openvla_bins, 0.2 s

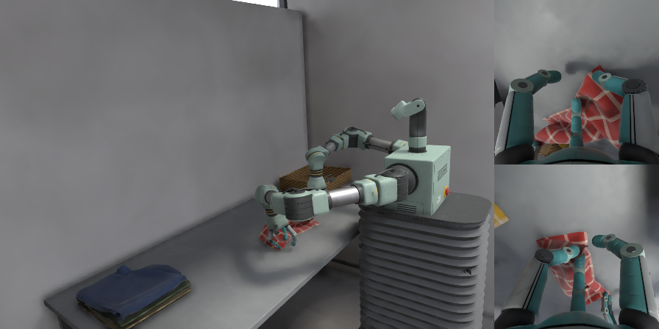R 338 198 1721, 9 97 23, -10 24 -97, 18, tips 0 -4 144, 31 18 146, -7 10 145. L 163 328 1510, 36 87 33, -86 44 -25, 55, tips 0 36 147, 31 -18 146, -31 -18 147. Base. Camera 1492, -8 -97 -24

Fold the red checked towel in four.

130 130 126 129 130 129 6 128 128 128 128 128 128 128 128 128 129 128 127 128 128 128 102 128 128 128 128 128 128 128 128 128 128 128 128
